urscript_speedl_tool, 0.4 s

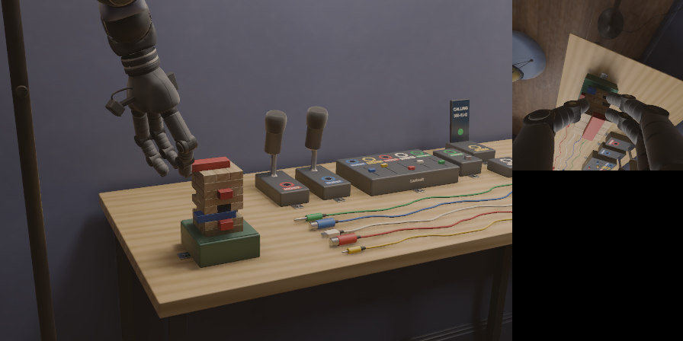R -141 341 1070, 25 96 13, -65 6 76, 28, tips 0 -26 177, 15 24 178, -15 25 178. Base. Camera 532, 0 31 95, 100 0 0

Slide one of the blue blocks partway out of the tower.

speedl(in_tool([-0.002, -0.037, 0.001, 0.08, -0.01, 0.07]), a=5)
rq_move(209)
set_thumb([0.000, 0.000, 0.000])
set_index([0.000, 0.000, 0.000])
set_middle([0.000, 0.000, 0.000])
set_base([0.000, 0.000, 0.000])
